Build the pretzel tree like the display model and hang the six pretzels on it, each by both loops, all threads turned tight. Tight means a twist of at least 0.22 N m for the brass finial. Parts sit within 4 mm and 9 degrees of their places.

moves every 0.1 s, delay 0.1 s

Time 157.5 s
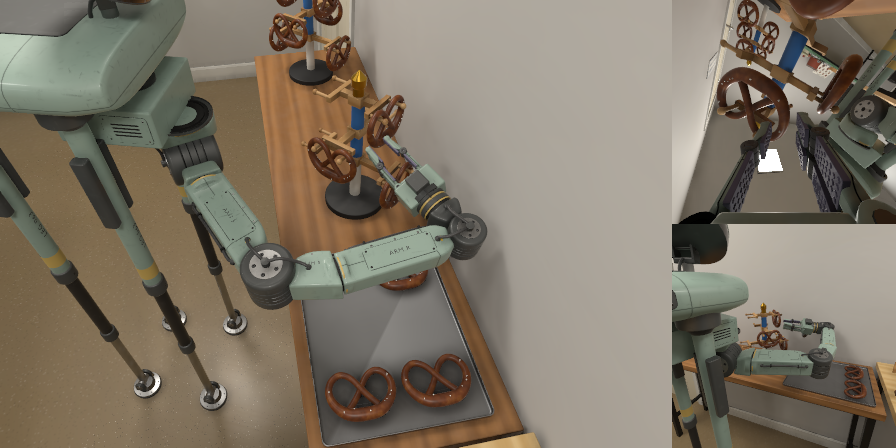C549 R522655434444483581422545455031e468672368

R491483475515502488500
R486477469521502484500e491513496
R484474465524503481500e490513496
R484471464526505479500
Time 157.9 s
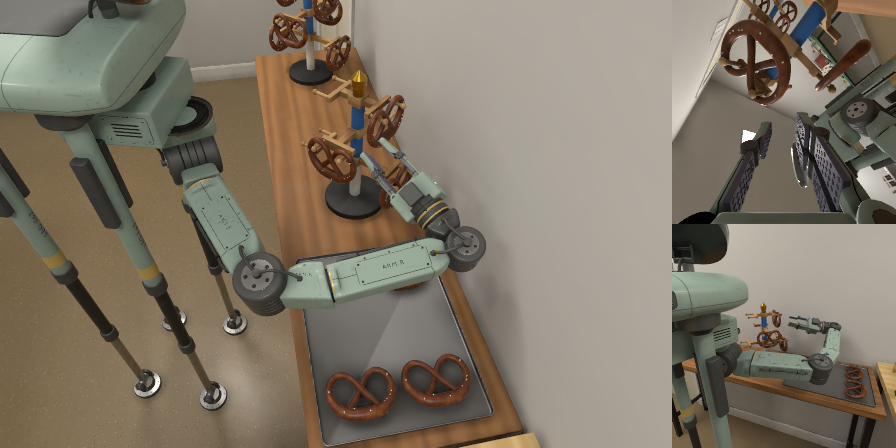C549 R517646420442473577435572476031e463678367

R485469466527506479500
R486467466527505479500
R486467467527504480500
R485466468527502480500e510514510
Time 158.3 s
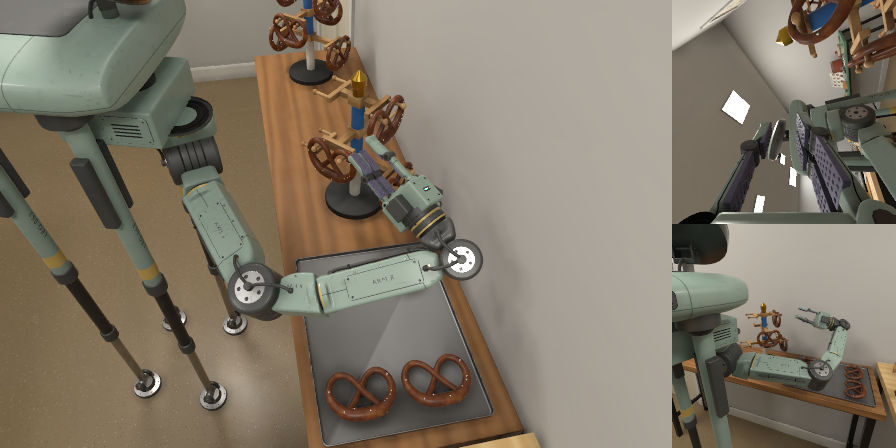C549 R511634407439465571457590507031e462682367

R483466468527501480500e520519517
R483467467528499480500e527520524
R482470466528497480500e533515529
R481472466528496480500e536508532
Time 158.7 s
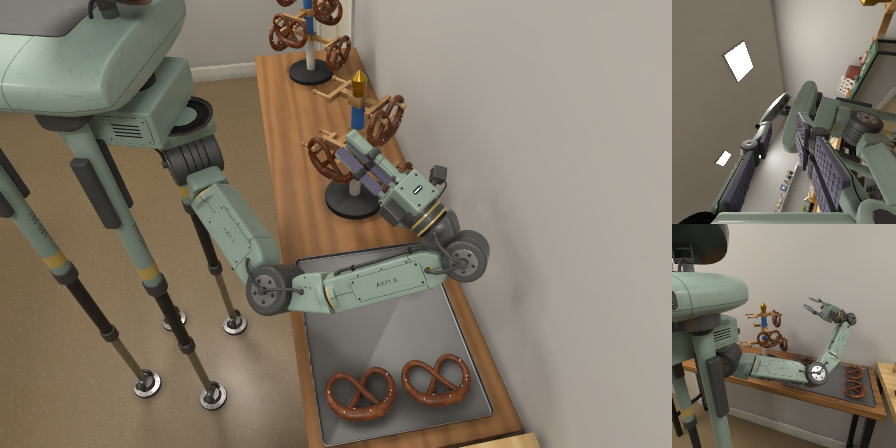C549 R503618391426460554489587549031e473690376

R481475467527494480500e536500534
R482479467526492480500e537493537
R483483468525491480500e537486539
R486488471524490482500e533482536
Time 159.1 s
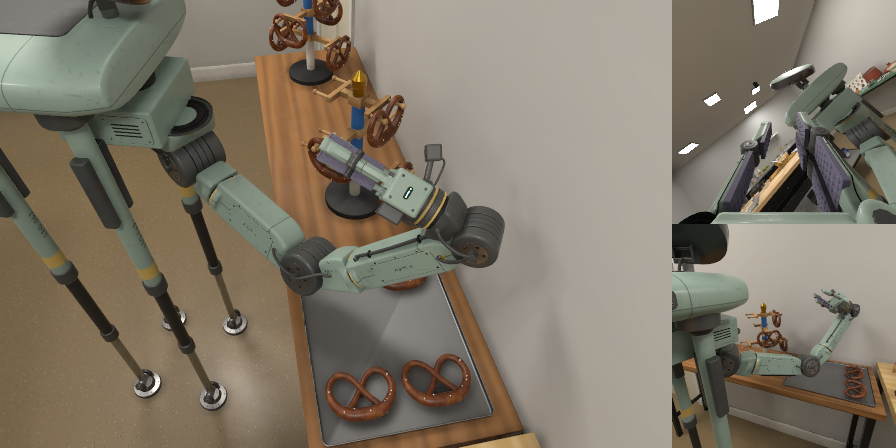C549 R495609377411468533506563577031e488687390

R489491475521490484500e527480533
R493494482515492489500e520482524
R496496491509495493500e512488517
R499498496
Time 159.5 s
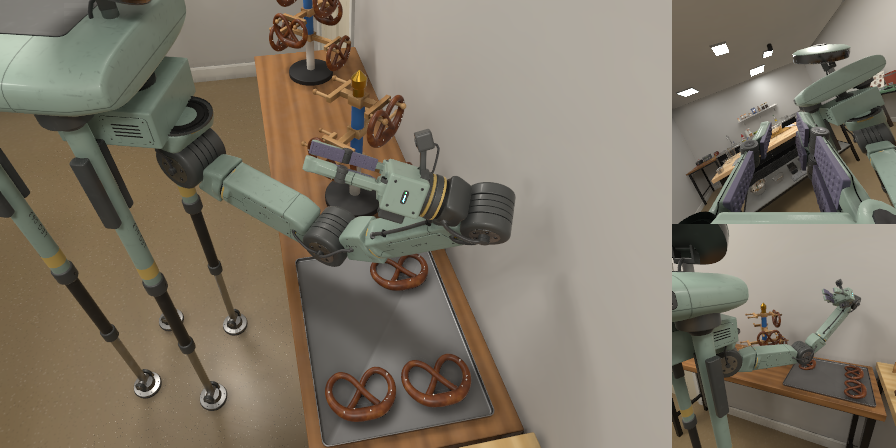C549 R491607369404479518507542590031e497679400

R500499499501498499500
hold
hold
B499500500
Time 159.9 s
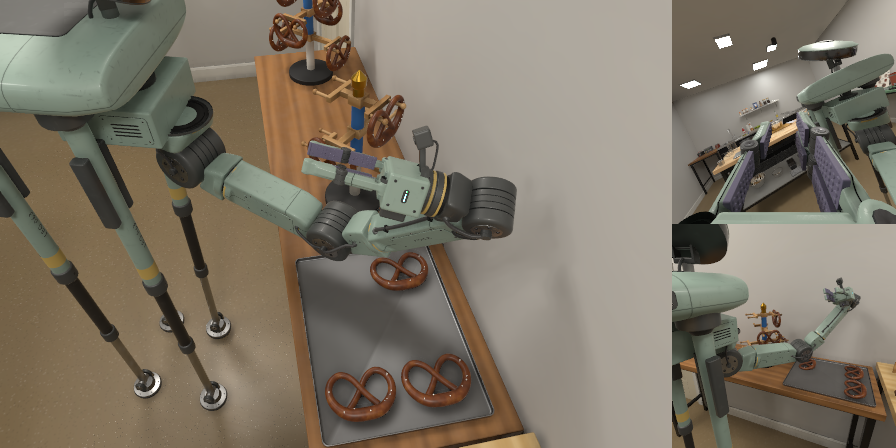C549 R491607369403480516506541591031e497679401

B495496504
B488489511
B479481520
B471474527
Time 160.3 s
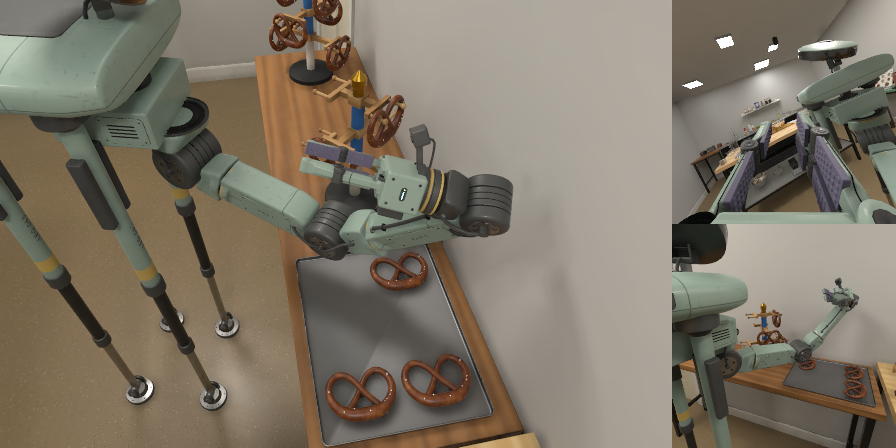C549 R490607369403480514504541591031e496679401

B464468533
B459463537
B456459541
B455458542
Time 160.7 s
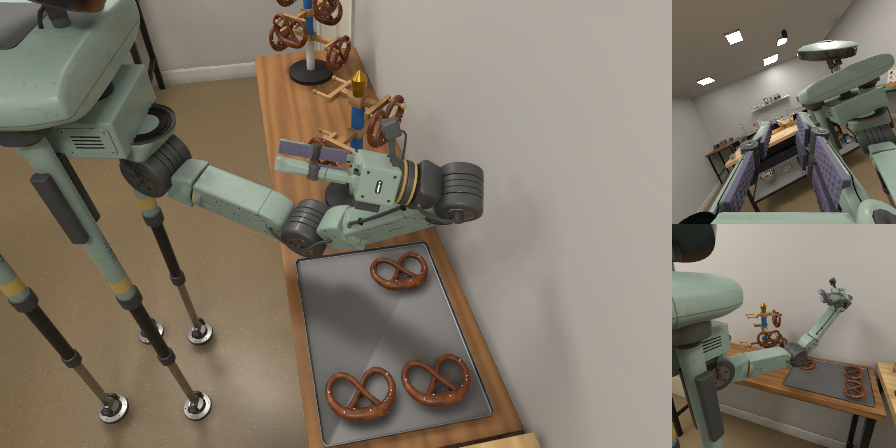C549 R480606370402480504495541591031e484679403

B456459542
B458461540
B461464537
B466469531
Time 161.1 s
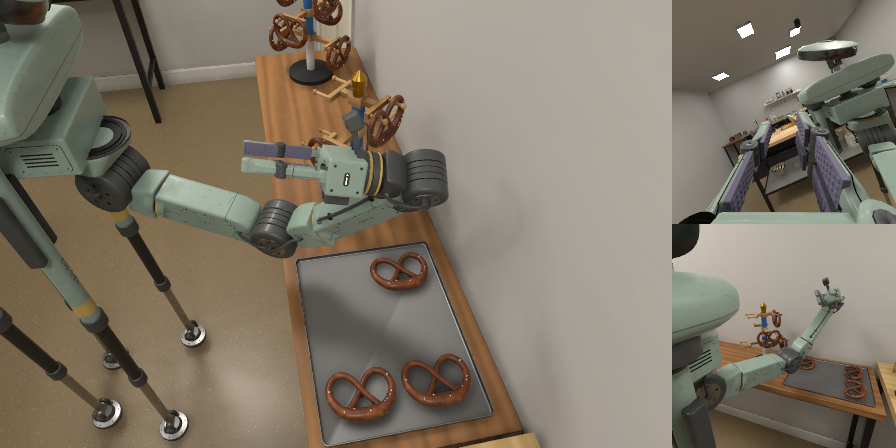C549 R467606369402480491483541589031e465679402

B473475525
B481483518
B489490511
hold
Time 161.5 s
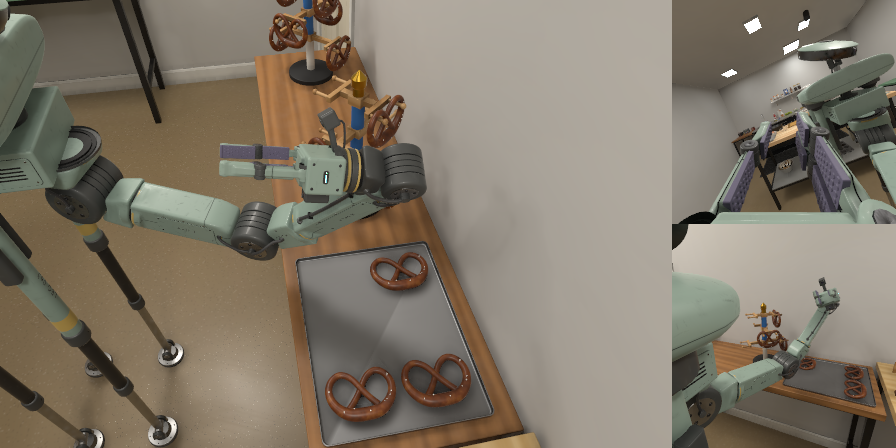C549 R462606368403480485478541588031e458679401

hold
hold
hold
hold
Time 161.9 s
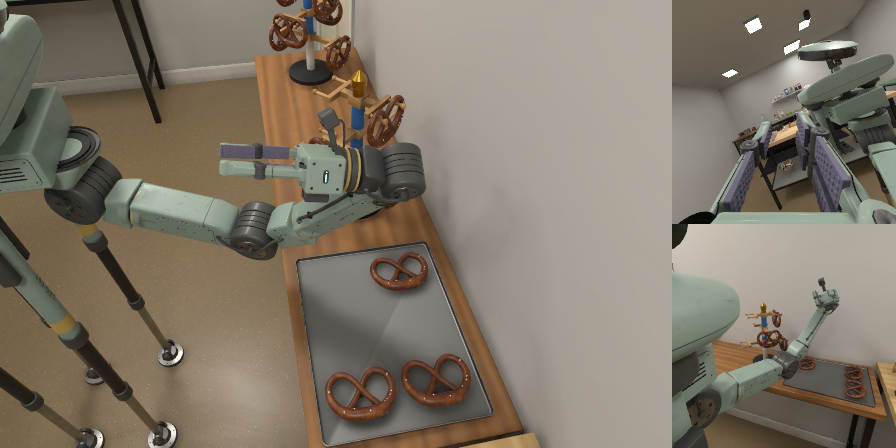C549 R462606369403480485478541588031e458679401

R500499495505498498500e503492508
R501499489512495496500e505485518
R502500484519491493500e507474529
R504504480525488491500e506466535
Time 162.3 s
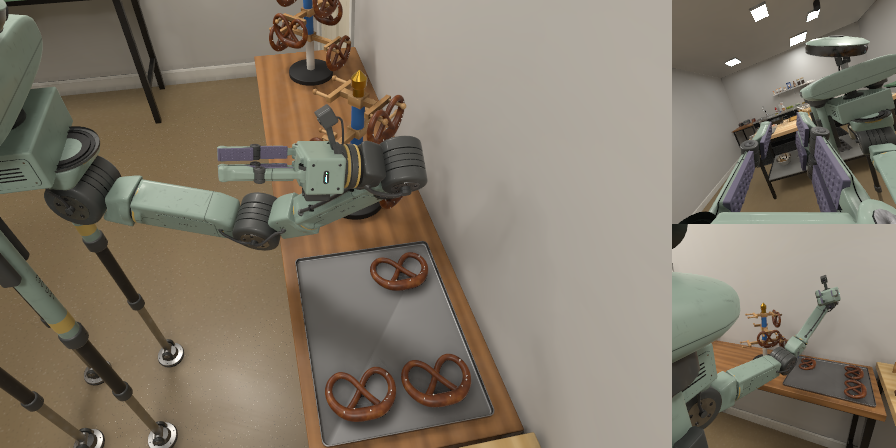C549 R462606364404489476474528592031e460673408

R509508478528485491500
R513513476530482492500e502465525
R518519475530480493500e499470523
R522524475529479495500
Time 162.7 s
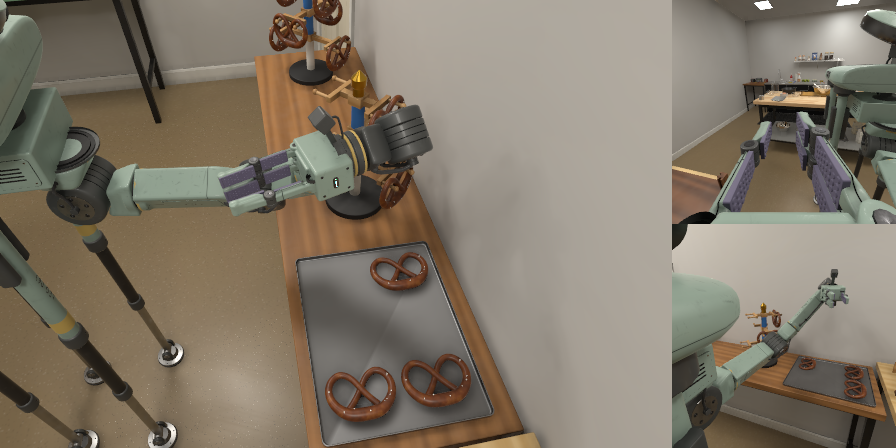C549 R468612354412515455453493588031e461659419

R526530476528478496500
R529537476528477497500
R530542479528478497500
R532547481528478498500
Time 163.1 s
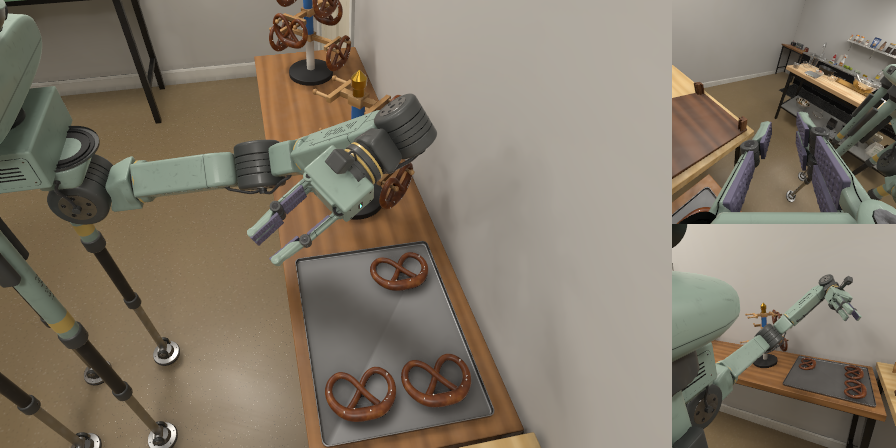C549 R479627345430540441429465561031e460653423

R533551483527477498500
R533554486526477497500
R534556489526477497500
R534556491525476496500
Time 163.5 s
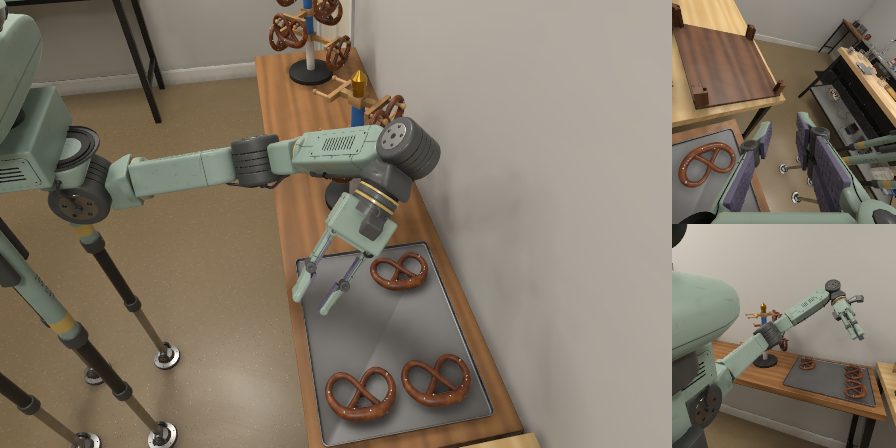C549 R491646339448563441415452524031e460651423

R534555493523476495500
R534554495521477494500
R535555496521476493500
R535555496520476491500
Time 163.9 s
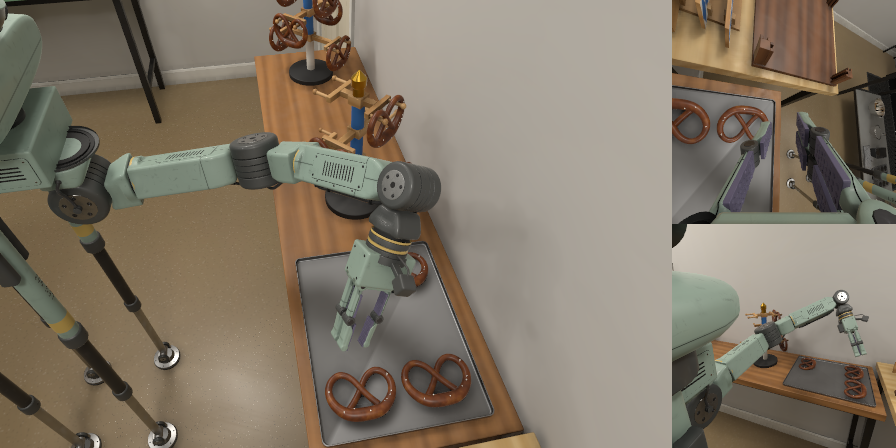C549 R506669337472583452412458478031e460650422

R536554497518475489500
R538552497516475487500
R537548497514476485500
R534541496511479484500
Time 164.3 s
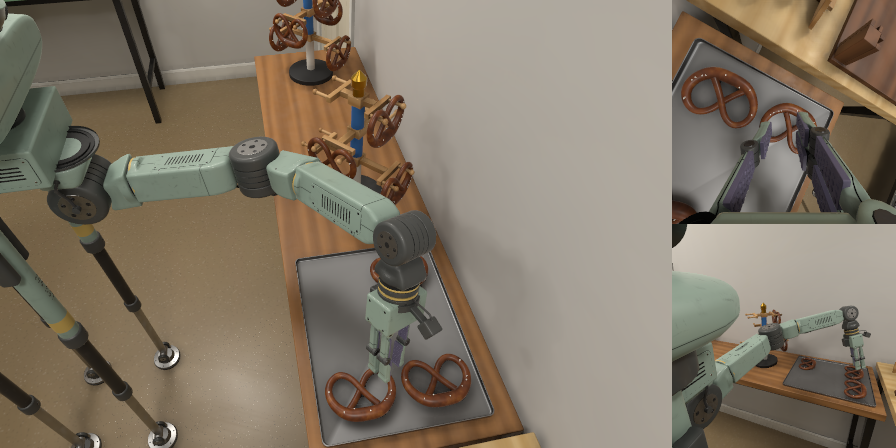C549 R522692336500595470422481440031e460651418

R525529496508484487500
R515518497504490491500
R507508497501495495500
hold
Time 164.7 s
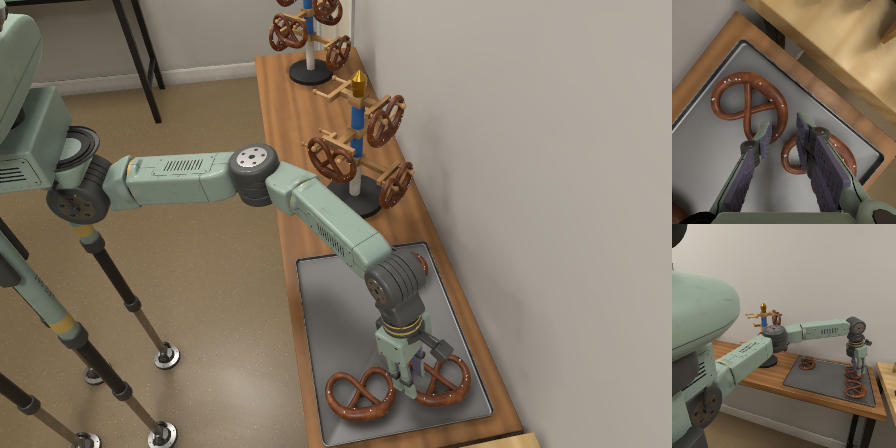C549 R531703335521596482435500424031e460653414

hold
hold
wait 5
R501501500
hold
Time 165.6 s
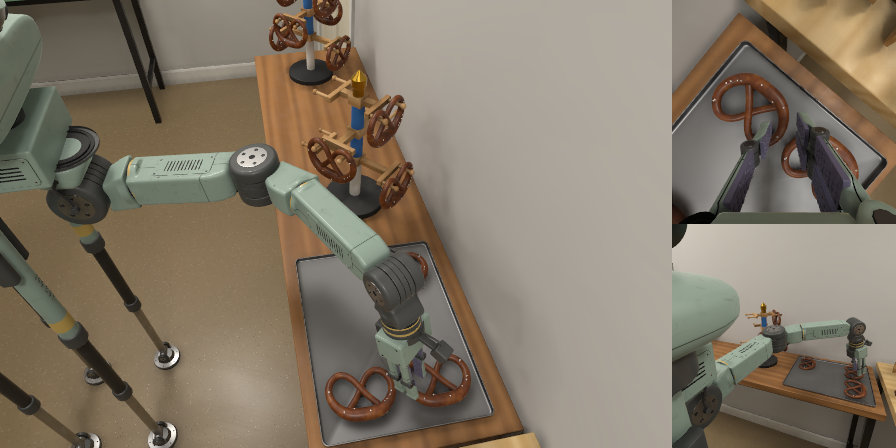C549 R531703335521596482435500424031e460653414

hold
hold
R502508499501500500500
R504516498
R504520497
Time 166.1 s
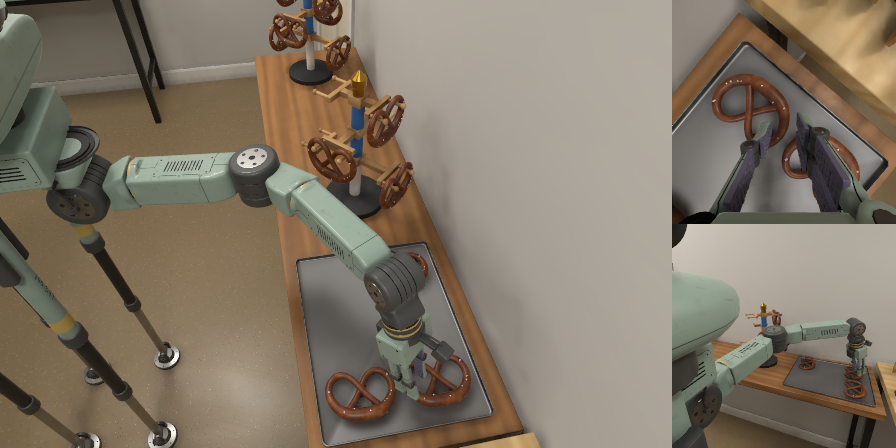C549 R532704335521596482435500424031e460654414

R504518497500501500500
R503515497
R503512498
hold
